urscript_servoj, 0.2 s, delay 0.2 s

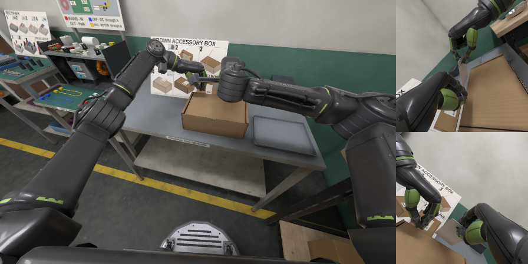R joints 94 27 -84 108 18 -90 84, 605 -76 204, 64 -8 -77, 76 -10 64, 0, tips 15 41 123, 23 53 125, 5 51 125, -10 43 56, -22 42 51. L joints 83 12 -50 42 104 -74 -56, 640 15 145, 7 -37 -93, -18 91 -37, 0, tips 15 -43 124, 21 -54 126, 4 -51 125, -13 -51 122, -28 -53 109. Torso joints 276. Base. Camera 103 4 444, 67 3 -74, 5 -100 0
servoj([1.6348, 0.4790, -1.4708, 1.8797, 0.3198, -1.5650, 1.4650]) # right
rq_move(255) # right
set_thumb([0.015, 0.041, 0.123]) # right
set_index([0.023, 0.053, 0.125]) # right
set_middle([0.005, 0.051, 0.125]) # right
set_ring([-0.010, 0.043, 0.056]) # right
set_little([-0.022, 0.042, 0.051]) # right
servoj([1.4410, 0.2165, -0.8789, 0.7413, 1.8177, -1.2925, -0.9741]) # left
rq_move(255) # left
set_thumb([0.015, -0.043, 0.124]) # left
set_index([0.021, -0.054, 0.126]) # left
set_middle([0.004, -0.051, 0.125]) # left
set_ring([-0.013, -0.051, 0.122]) # left
set_little([-0.028, -0.053, 0.109]) # left
set_torso([0.276])
set_base([0.000, 0.000, 0.0000])

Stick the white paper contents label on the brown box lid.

servoj([1.5734, 0.4974, -1.4986, 1.9983, 0.2536, -1.6457, 1.5243]) # right
rq_move(254) # right
set_thumb([0.014, 0.054, 0.118]) # right
set_index([0.022, 0.045, 0.122]) # right
set_middle([0.005, 0.043, 0.121]) # right
set_little([-0.021, 0.042, 0.051]) # right
servoj([1.4387, 0.2220, -0.8860, 0.7650, 1.8058, -1.2786, -0.9553]) # left
set_thumb([0.015, -0.047, 0.123]) # left
set_index([0.021, -0.050, 0.124]) # left
set_middle([0.004, -0.050, 0.124]) # left
set_ring([-0.013, -0.052, 0.122]) # left
